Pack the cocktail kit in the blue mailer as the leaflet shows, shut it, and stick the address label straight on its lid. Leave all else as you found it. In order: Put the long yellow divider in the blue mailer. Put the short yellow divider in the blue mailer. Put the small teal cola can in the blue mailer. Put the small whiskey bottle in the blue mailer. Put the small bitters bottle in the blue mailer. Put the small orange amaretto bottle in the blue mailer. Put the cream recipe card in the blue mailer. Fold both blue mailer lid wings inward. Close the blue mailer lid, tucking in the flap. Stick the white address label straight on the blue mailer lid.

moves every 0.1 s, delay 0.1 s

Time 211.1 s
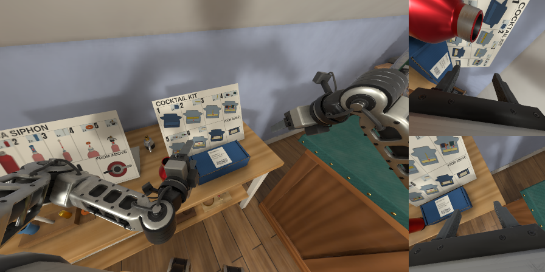C546 R571572331491584554598500517070e616565254 L492589319522523595492404525070e410574287

R518487495502502501500
R508494498
hold
hold
hold
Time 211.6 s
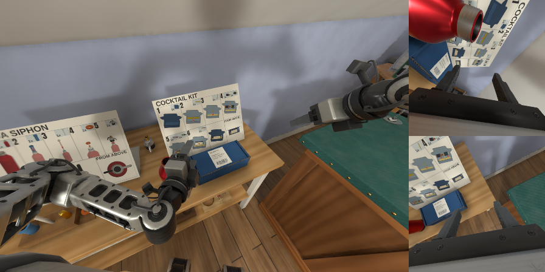C546 R577567329491582557599500515070e619562251 L492589319522523595492404525070e410574287

hold
hold
hold
hold
hold
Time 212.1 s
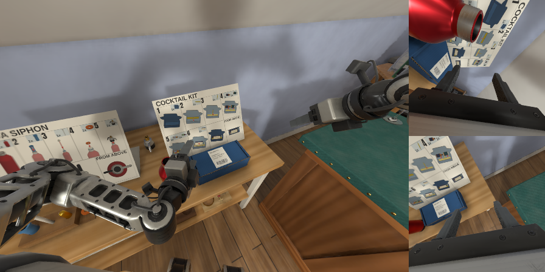C546 R577567329491582557599500515070e619562251 L492589319522523595492404525070e410574287

hold
hold
hold
hold
hold
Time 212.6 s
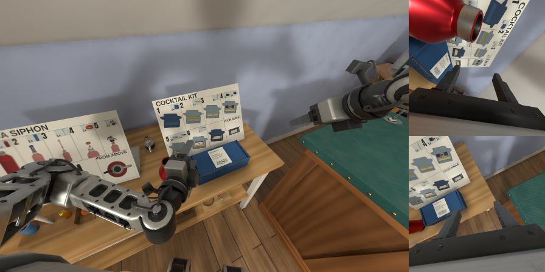C546 R577567329491582557599500515070e619562251 L492589319522523595492404525070e410574287

done
